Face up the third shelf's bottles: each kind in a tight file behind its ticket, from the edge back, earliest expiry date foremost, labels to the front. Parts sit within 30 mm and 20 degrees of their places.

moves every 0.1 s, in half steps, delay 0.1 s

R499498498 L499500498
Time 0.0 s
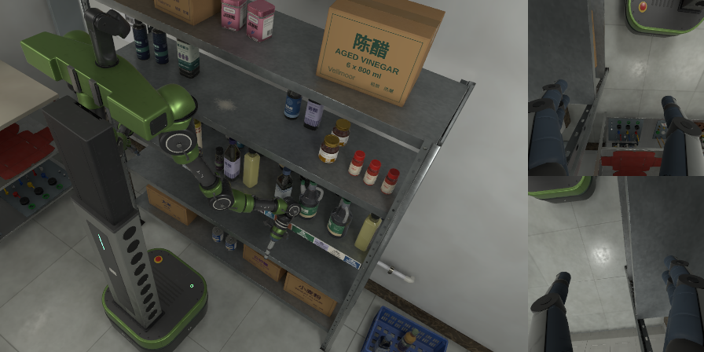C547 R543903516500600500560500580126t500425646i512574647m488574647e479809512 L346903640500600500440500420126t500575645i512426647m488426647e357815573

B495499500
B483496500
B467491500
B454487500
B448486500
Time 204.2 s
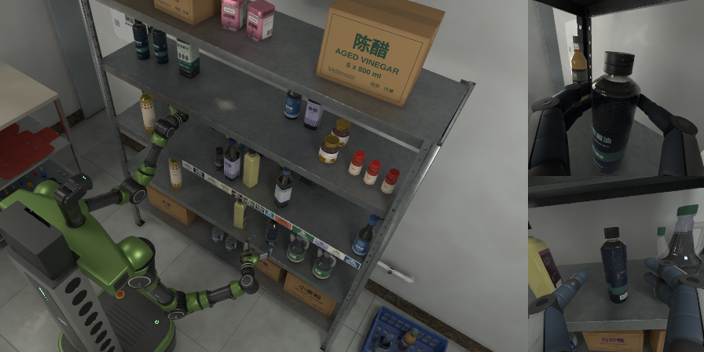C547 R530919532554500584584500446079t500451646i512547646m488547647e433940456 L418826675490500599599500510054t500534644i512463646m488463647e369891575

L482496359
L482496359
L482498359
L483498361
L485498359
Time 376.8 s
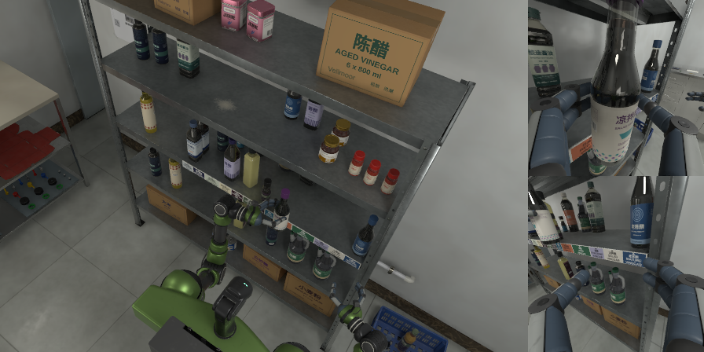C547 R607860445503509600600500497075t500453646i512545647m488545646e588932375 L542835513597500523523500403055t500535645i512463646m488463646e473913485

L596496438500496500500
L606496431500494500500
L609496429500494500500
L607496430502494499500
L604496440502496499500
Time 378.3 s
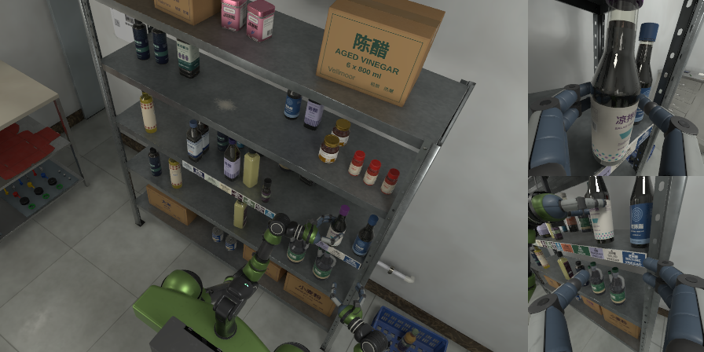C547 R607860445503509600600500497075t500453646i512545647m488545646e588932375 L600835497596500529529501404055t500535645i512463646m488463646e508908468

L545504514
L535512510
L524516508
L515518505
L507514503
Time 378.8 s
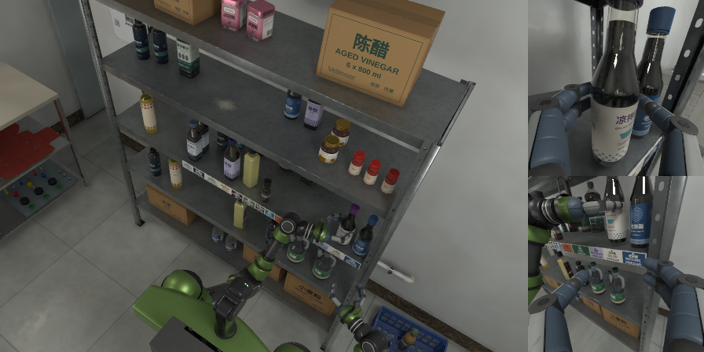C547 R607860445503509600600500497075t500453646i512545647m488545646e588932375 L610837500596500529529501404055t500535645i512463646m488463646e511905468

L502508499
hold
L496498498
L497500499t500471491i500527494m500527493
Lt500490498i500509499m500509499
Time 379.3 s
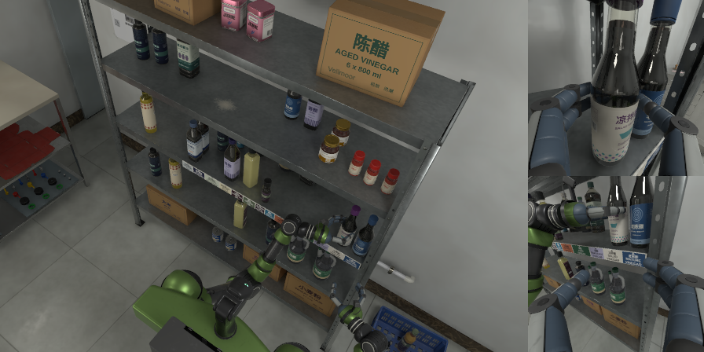C547 R607860445503509600600500497075t500453646i512545647m488545646e588932375 L611840501596500529529501404055t500535645i512463646m488463646e511906467

L497500499t500501500i500499500m500499500
L497500499498500501500t500502500i500498500m500498500
Lt500503500i500497500m500497500
Lt500504500i500497500m500497500
Lt500513500i500490500m500490500
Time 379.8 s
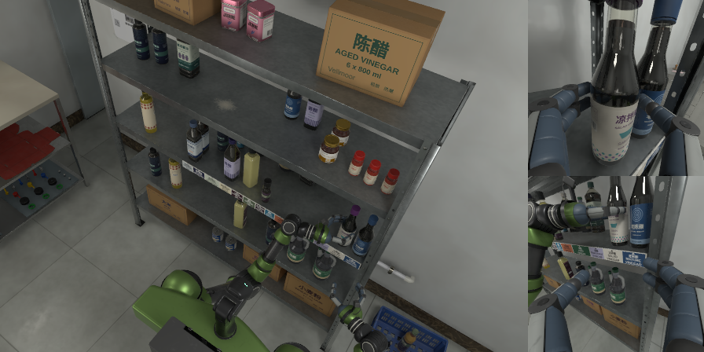C547 R607860445503509600600500497075t500453646i512545647m488545646e588932375 L611840501596500529529500404061t500538645i512460646m488460646e510906467

Lt500511501i500492500m500492500
Li500495500m500495500
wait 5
L496498501
hold
hold
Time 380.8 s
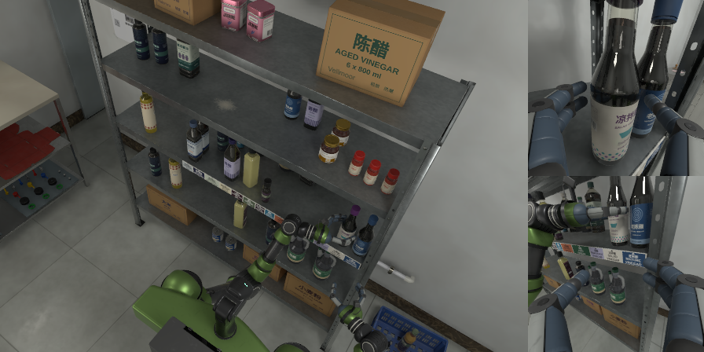C547 R607860445503509600600500497075t500453646i512545647m488545646e588932375 L611840501596500529529500404081t500550645i512452646m488452647e510906467

L488498496
L476498492
L454498487
L436498482
L422498479
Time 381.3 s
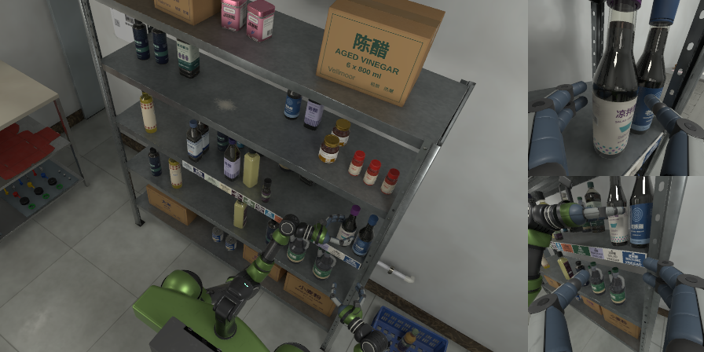C547 R607860445503509600600500497075t500453646i512545647m488545646e588932375 L608840500596500529529500404081t500550645i512452646m488452647e509908467

L417496475
L416498474
L414498475
L413498476
L411498481502498499500
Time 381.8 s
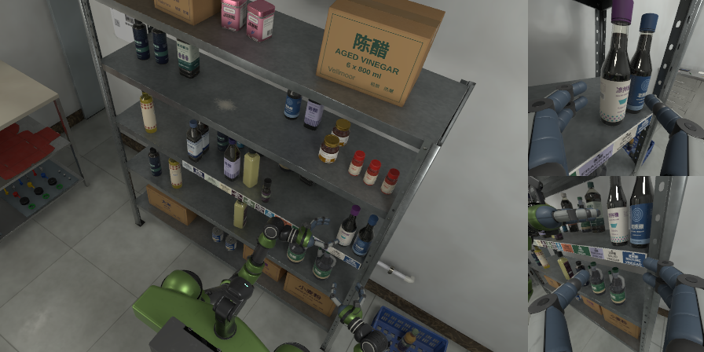C547 R607860445503509600600500497075t500453646i512545647m488545646e588932375 L591840495596500529529500404081t500550645i512452646m488452647e502914467

L405496497502494499500
L400494519499490498500
L392492544499486498500
L387492562500482500500
L383492574500480500500
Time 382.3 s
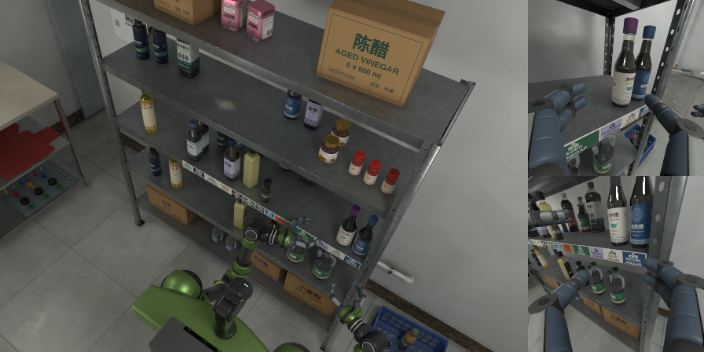C547 R607860445503509600600500497075t500453646i512545647m488545646e588932375 L569839498594500535535500406081t500550645i512452646m488452647e490919471

L383492576500478500500
L381490578500478500500
L383490576500478500500
L383490576500478500500
L383492576500478500500
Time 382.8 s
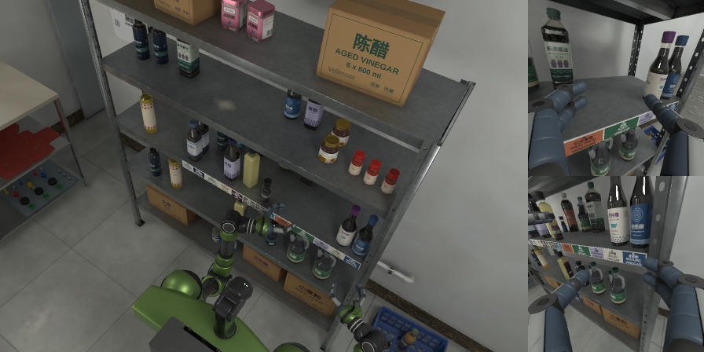C547 R607860445503509600600500497075t500453646i512545647m488545646e588932375 L546838513588500548548500412081t500550645i512452646m488452647e478919477

L383492576502478499500
L384490578502478499500
L384490578500478500500
L384490578500478500500
L384492578500478500500
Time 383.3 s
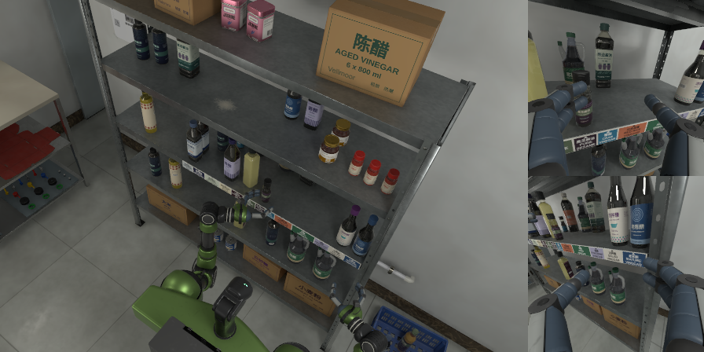C547 R607860445503509600600500497075t500453646i512545647m488545646e588932375 L521836530579499561561500421081t500550645i512452646m488452647e462918484

L384492575500478500500
L384492575500478500500
L384492575500478500500
L385490577500478500500
L387490576500478500500
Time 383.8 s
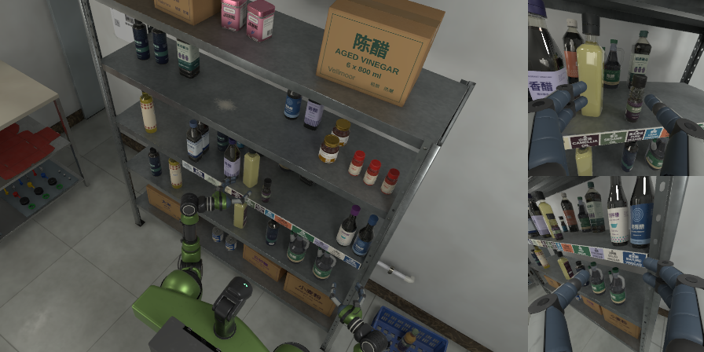C547 R607860445503509600600500497075t500453646i512545647m488545646e588932375 L496834547569500572572500431081t500550645i512452646m488452647e447915487

L393490574500480500500
L403492568502480499500
L430494553502484499500
L456496536
L480496518
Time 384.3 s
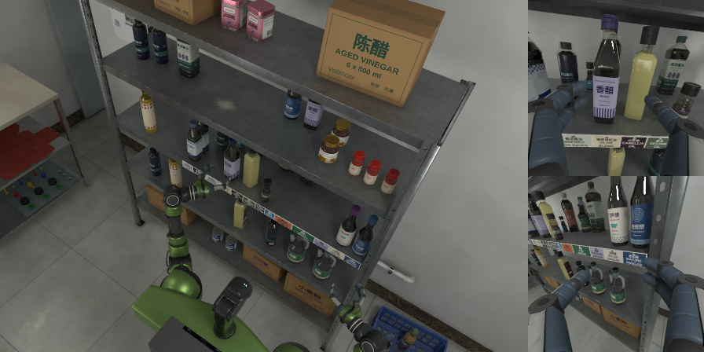C547 R607860445503509600600500497075t500453646i512545647m488545646e588932375 L475833563558499581581500442081t500550645i512452646m488452647e436910490

L491496508500498500500
hold
hold
hold
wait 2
L502498496
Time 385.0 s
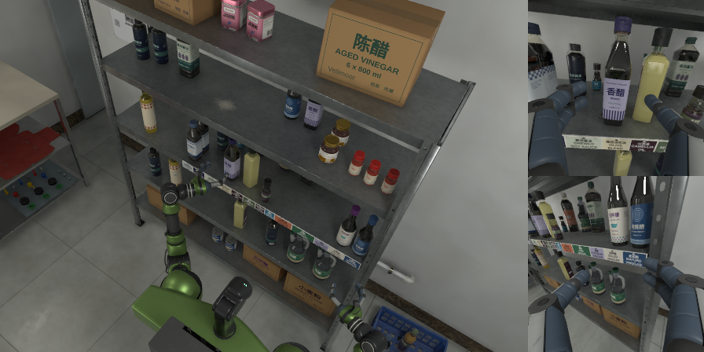C547 R607860445503509600600500497075t500453646i512545647m488545646e588932375 L472833566556499583583500444081t500550645i512452646m488452647e435909490

L504500495
hold
hold
hold
L505498504
L510498512
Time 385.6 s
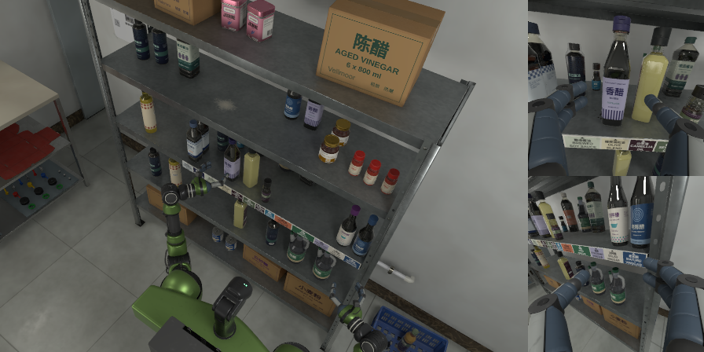C547 R607860445503509600600500497075t500453646i512545647m488545646e588932375 L472833565556499583583500444081t500550645i512452646m488452647e435909490

L522496526
L530498538
L537498545
L539498549
L537496545
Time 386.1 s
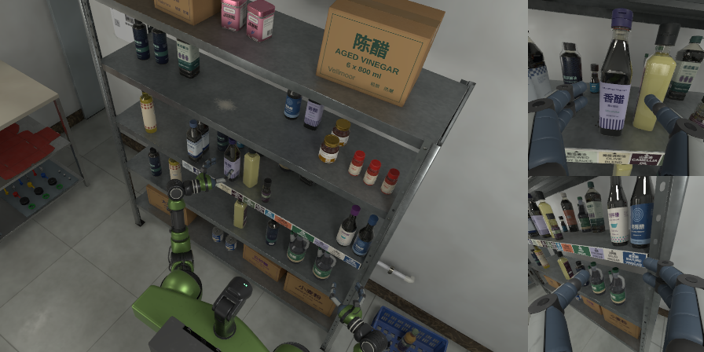C547 R607860445503509600600500497075t500453646i512545647m488545646e588932375 L478833572556499583583500444081t500550645i512452646m488452647e439908492

L532498541
L527496537
L525498534498500501500
L522498531
L520498527
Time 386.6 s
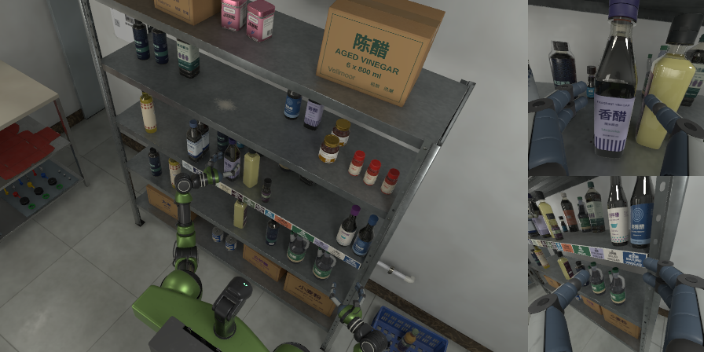C547 R607860445503509600600500497075t500453646i512545647m488545646e588932375 L484833582557500582582500443081t500550645i512452646m488452647e443904496

L516498521
L512498514
hold
hold
hold
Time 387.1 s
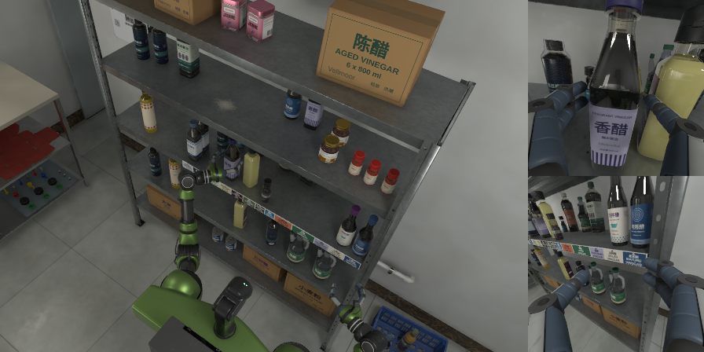C547 R607860445503509600600500497075t500453646i512545647m488545646e588932375 L487833586557500582582500443081t500550645i512452646m488452647e445901498

Lt500496500i500504500m500504500
Lt500495500i500505500m500505500
Lt500495500i500505500m500505500
Lt500495500i500505500m500505500
Lt500495500i500505500m500505500
Lt500495500i500505500m500505500
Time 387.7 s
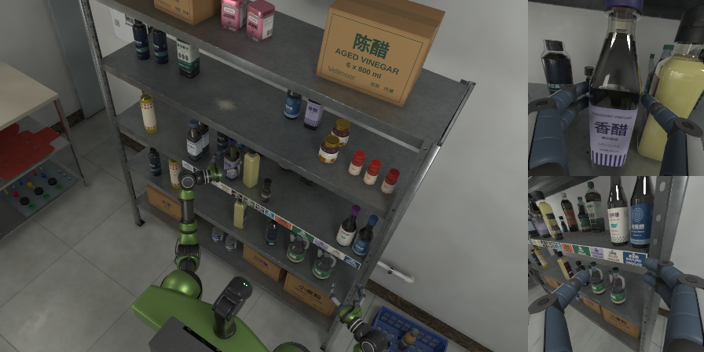C547 R607860445503509600600500497075t500453646i512545647m488545646e588932375 L487833586557500582582500443067t500543645i512458646m488458647e445901498

Lt500495500i500505500m500505500
Lt500495500i500505500m500505500
Lt500495500i500500501m500500499
Lt500495500i500499500m500499500
Lt500493499i500506499m500506499
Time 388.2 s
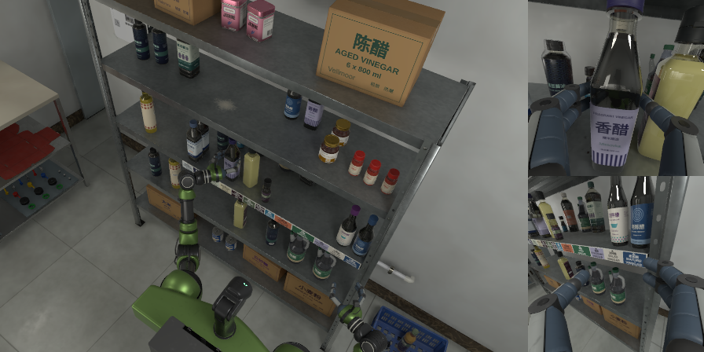C547 R607860445503509600600500497075t500453646i512545647m488545646e588932375 L487833586557500582582500443059t500537646i512461647m488461646e445901498

Lt500478494i500520496m500520497
L499498498t500465487i500531492m500532492
Lt500462484i500534491m500534491
Lt500461484i500535490m500535490
L499494498
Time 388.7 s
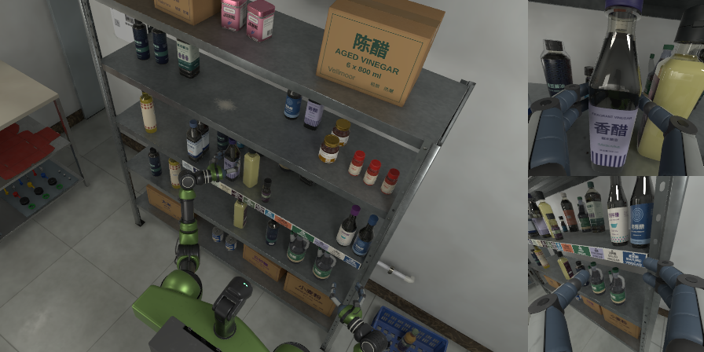C547 R607860445503509600600500497075t500453646i512545647m488545646e588932375 L488833586557500582582500443054t500534645i512463646m488463646e445901498

L499488498
L499478498
L499470496
L498466494
L500472493
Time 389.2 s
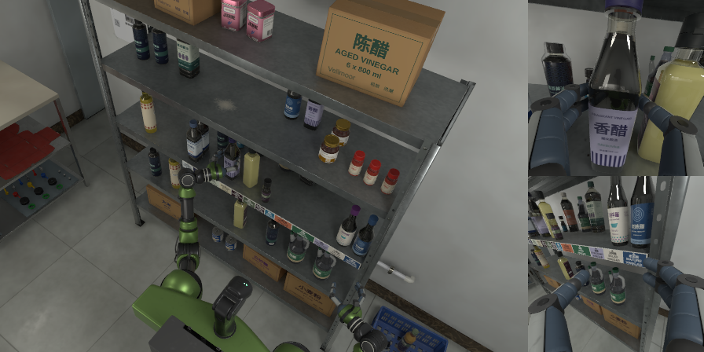C547 R607860445503509600600500497075t500453646i512545647m488545646e588932375 L487830586557501582582500443054t500534645i512463646m488462646e445900499

L499478496
hold
hold
hold
hold
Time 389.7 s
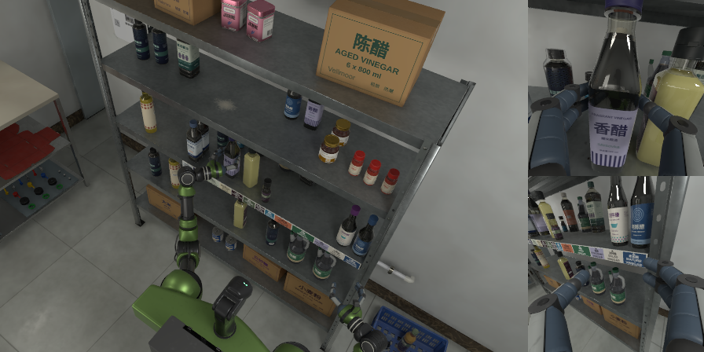C547 R607860445503509600600500497075t500453646i512545647m488545646e588932375 L487828586557501582582500443054t500534645i512463646m488462646e445898500

hold
L501492494
hold
hold
hold
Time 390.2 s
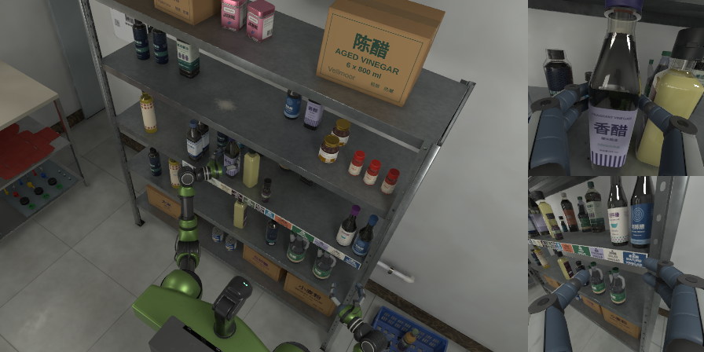C547 R607860445503509600600500497075t500453646i512545647m488545646e588932375 L487828586557500582582500443054t500534645i512463646m488462646e445898500

hold
L494494487
L489494479
L478494462
L468494447
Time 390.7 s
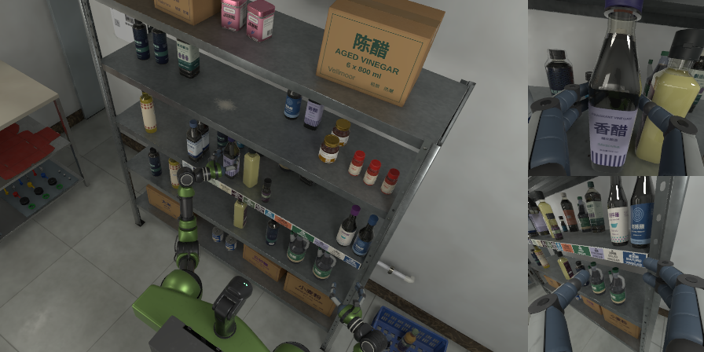C547 R607860445503509600600500497075t500453646i512545647m488545646e588932375 L486828584556500583583500444054t500534645i512463646m488462646e445898500

L459494436
L455494431
L454494430
L460494428503500501500
L481496427
